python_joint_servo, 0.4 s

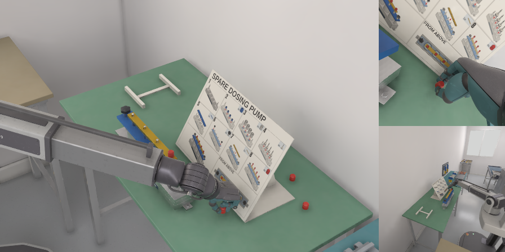R joints 43 81 267 32 -59 -61, 696 -482 29, 1 0 -100, 100 10 1, 9, tips 15 36 121, 23 61 122, 6 60 123, -8 29 70, -16 30 60. Torso joints 695. Base. Camera 87 -1389 1220, 38 68 -63, 87 -49 -1
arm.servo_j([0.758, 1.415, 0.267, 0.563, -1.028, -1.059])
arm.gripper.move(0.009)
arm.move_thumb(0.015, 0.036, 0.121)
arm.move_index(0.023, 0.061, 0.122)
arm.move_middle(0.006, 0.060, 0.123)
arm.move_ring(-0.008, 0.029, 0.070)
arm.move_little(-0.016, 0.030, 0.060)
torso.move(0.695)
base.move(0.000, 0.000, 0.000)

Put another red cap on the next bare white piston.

arm.servo_j([0.716, 1.495, 0.238, 0.547, -1.071, -0.993])
arm.gripper.move(0.000)
arm.move_thumb(0.017, 0.059, 0.110)
arm.move_index(0.021, 0.048, 0.118)
arm.move_middle(0.005, 0.046, 0.116)
arm.move_ring(-0.008, 0.028, 0.064)
arm.move_little(-0.016, 0.031, 0.058)
